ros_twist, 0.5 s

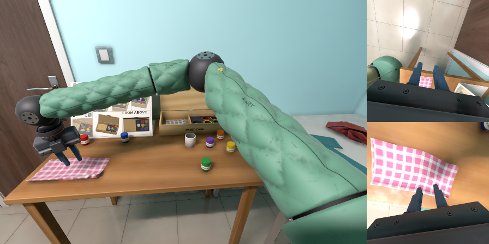R 663 270 868, 11 -10 -99, 31 -94 13, 28. L 741 564 963, 0 1 -100, 98 -19 0, 29. Base. Camera 151 -16 1244, 86 -22 -45, -24 -97 1

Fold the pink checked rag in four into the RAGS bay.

right_twist: {linear: {x: 0.040, y: 0.044, z: 0.020}, angular: {x: 0.17, y: 0.12, z: -0.66}}
right_gripper: {position: 0.031}
left_twist: {linear: {x: 0.000, y: 0.000, z: 0.000}, angular: {x: 0.00, y: 0.00, z: 0.00}}
left_gripper: {position: 0.029}
cmd_vel: {linear: {x: 0.000, y: 0.000}, angular: {z: 0.000}}
